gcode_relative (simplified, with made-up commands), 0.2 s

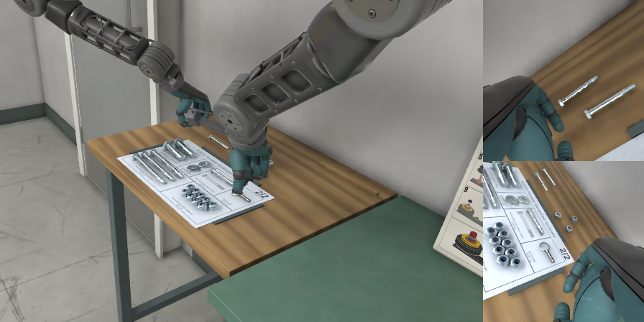R 193 -234 98, -8 -5 -99, 81 58 -10, 6, tips 17 32 107, 18 62 108, 6 43 74, -10 40 66. L 351 199 32, 0 0 -100, -100 -4 0, 6, tips 18 -32 107, 18 -62 108, 6 -43 74, -10 -40 66. Base. Camera -296 -847 568, 55 70 -46, 80 -59 5

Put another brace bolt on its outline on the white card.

T2 G91 G1 X1.7 Y-11.2 Z-0.1 A0.0 B0.0 C0.0 S6.1
